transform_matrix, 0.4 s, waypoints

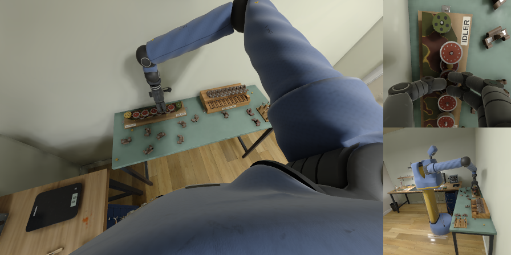R 744 11 868, 0 0 -100, -100 0 0, 0, tips 0 -13 157, 15 10 160, -15 9 159. Base. Head -16 57. Camera 125 -23 1537, 52 -15 -84, -27 -96 0
matrix: 0.000 -1.000 0.001 0.744 -1.000 0.000 -0.003 0.011 0.003 -0.001 -1.000 0.868; gripper: 0.000; thumb: 0.000 -0.013 0.157; index: 0.015 0.010 0.160; middle: -0.015 0.009 0.159
base: 0.000 0.000 0.000
head: -0.278 0.995

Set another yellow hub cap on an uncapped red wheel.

matrix: 0.000 -1.000 0.001 0.743 -1.000 0.000 -0.003 0.011 0.003 -0.001 -1.000 0.876; gripper: 0.014; thumb: 0.000 -0.019 0.159; index: 0.015 0.019 0.160; middle: -0.015 0.017 0.160
base: 0.000 0.000 0.001
